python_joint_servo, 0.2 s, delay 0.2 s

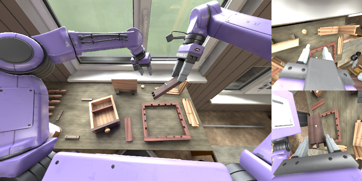R joints 136 38 59 87 104 135 -94, 419 -163 309, -49 20 -85, 87 4 -50, 57. L joints 127 13 59 80 -21 -70 52, 547 -36 212, 9 -36 -93, -30 -90 32, 45. Torso joints 516. Base. Head 3 53. Camera 124 4 583, 61 3 -79, 6 -100 0
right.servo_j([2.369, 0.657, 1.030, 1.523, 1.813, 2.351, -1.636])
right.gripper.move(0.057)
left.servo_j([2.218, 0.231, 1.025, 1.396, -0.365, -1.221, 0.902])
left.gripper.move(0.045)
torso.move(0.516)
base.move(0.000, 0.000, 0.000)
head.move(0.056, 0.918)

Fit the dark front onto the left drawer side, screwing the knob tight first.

right.servo_j([2.367, 0.658, 1.030, 1.524, 1.814, 2.351, -1.636])
right.gripper.move(0.047)
left.servo_j([2.049, -0.037, 0.859, 1.078, -0.332, -1.364, 1.124])
